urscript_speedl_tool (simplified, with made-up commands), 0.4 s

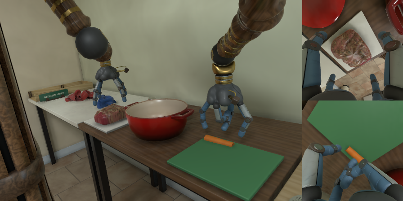R 242 344 738, 0 100 0, -70 0 71, 125, tips 0 -60 179, -25 0 114, 0 84 179, 6 0 165. L -261 272 1161, 0 100 0, 77 0 -64, 195, tips 0 110 179, 110 0 179, 0 -110 179, -110 0 179. Base. Camera 416, -3 26 96, 99 11 0

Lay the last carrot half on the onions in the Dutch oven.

right: speedl(in_tool([0.000, 0.008, 0.017, 0.00, 0.00, 0.00]), a=5)
right: rq_move(92)
right: set_thumb([0.000, 0.000, 0.000])
right: set_index([0.000, 0.000, 0.000])
right: set_middle([0.000, 0.000, 0.000])
right: set_ring([0.000, 0.000, 0.000])
left: speedl(in_tool([0.000, 0.000, 0.000, 0.00, 0.00, 0.00]), a=5)
left: rq_move(0)
left: set_thumb([0.000, 0.000, 0.000])
left: set_index([0.000, 0.000, 0.000])
left: set_middle([0.000, 0.000, 0.000])
left: set_ring([0.000, 0.000, 0.000])
set_base([0.000, 0.000, 0.000])
